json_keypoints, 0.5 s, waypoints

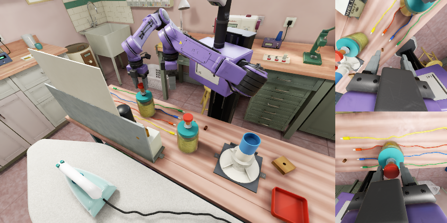R 539 -87 1052, 0 0 -100, 51 -86 0, 47. L 439 61 1101, 0 0 -100, -60 -80 0, 58. Camera 798 569 1508, -38 -61 -69, -81 59 -8
{"right": {"points": [538.7, -87.7, 1172.4, 521.9, -58.4, 1052.5, 556.1, -116.5, 1052.4]}, "left": {"points": [439.0, 61.1, 1221.5, 415.4, 29.9, 1101.5, 462.1, 92.2, 1101.4]}}

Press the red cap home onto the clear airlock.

{"right": {"points": [538.0, -88.4, 1202.4, 522.1, -58.2, 1082.5, 556.1, -116.4, 1082.3]}, "left": {"points": [437.7, 61.4, 1222.3, 414.3, 29.8, 1102.4, 460.9, 92.2, 1102.1]}}
